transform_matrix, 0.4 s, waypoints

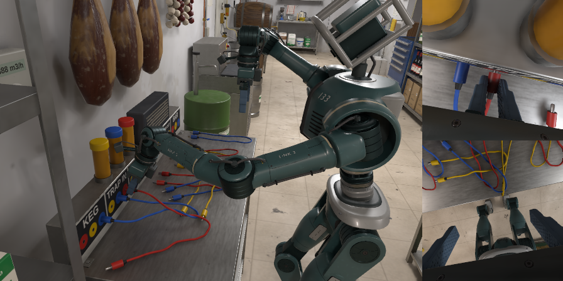R 348 -15 321, 0 0 -100, 0 -100 0, 110. L 671 179 67, 39 0 -92, 1 -100 0, 16. Base. Camera 274 1002 647, 16 -90 -42, -98 -19 3
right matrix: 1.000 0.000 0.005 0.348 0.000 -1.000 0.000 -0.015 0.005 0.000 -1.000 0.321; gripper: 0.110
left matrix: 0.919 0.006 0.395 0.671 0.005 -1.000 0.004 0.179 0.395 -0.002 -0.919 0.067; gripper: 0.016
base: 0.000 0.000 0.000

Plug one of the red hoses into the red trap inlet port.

right matrix: 1.000 0.000 0.000 0.352 0.000 -1.000 0.000 -0.015 0.000 0.000 -1.000 0.320
left matrix: 0.903 0.007 0.430 0.689 0.007 -1.000 0.002 0.180 0.430 0.001 -0.903 0.065; gripper: 0.000
